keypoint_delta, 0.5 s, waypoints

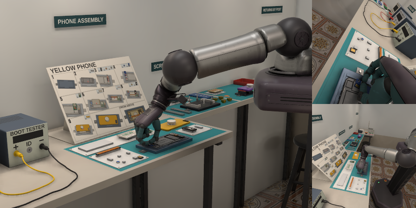R -31 515 1489, 0 100 0, -82 0 -58, 0, tips 18 36 106, 19 54 108, 7 44 65, -10 41 59, -21 40 53. Camera 525, 0 24 97, 100 0 0

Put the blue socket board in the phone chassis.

R502497500500501501502501499t501504498i501497498m500500500r500501499l500501499
